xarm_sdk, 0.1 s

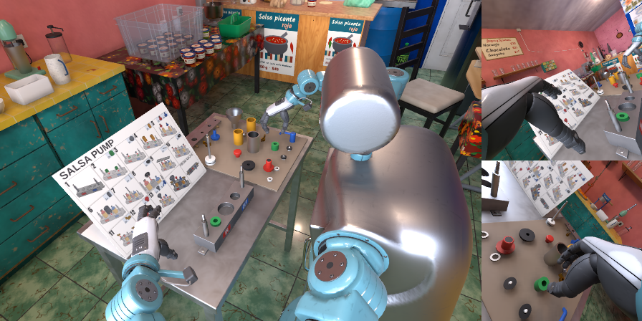R 389 -413 105, 0 0 -100, 97 24 0, 44, tips 15 17 125, 21 76 126, 4 77 125. L 487 193 176, 15 -62 -77, -64 53 -56, 96, tips 15 12 123, 21 -106 124, 4 -106 125. Base. Camera 153 509 730, 30 -71 -63, -93 -36 -3
right.set_servo_cartesian([389.1, -413.3, 104.8, 179.9, -0.2, 103.7])
right.set_gripper_position(390)
right.move_thumb(14.7, 17.1, 124.6)
right.move_index(20.9, 75.8, 125.6)
right.move_middle(4.1, 76.6, 125.4)
left.set_servo_cartesian([487.4, 193.2, 175.9, -144.0, -18.6, -142.7])
left.set_gripper_position(850)
left.move_thumb(15.2, 12.0, 123.1)
left.move_index(21.2, -105.7, 124.2)
left.move_middle(4.1, -106.2, 125.3)
base.move(0.0, 0.0, 0.0)

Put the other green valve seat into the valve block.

right.set_servo_cartesian([386.6, -418.2, 77.5, 180.0, -0.1, 103.7])
right.set_gripper_position(394)
right.move_thumb(14.9, 16.9, 124.6)
right.move_index(20.9, 76.0, 125.6)
right.move_middle(4.2, 76.7, 125.6)
left.set_servo_cartesian([487.6, 193.4, 175.7, -144.0, -18.7, -142.7])
base.move(0.0, -0.1, 0.0)
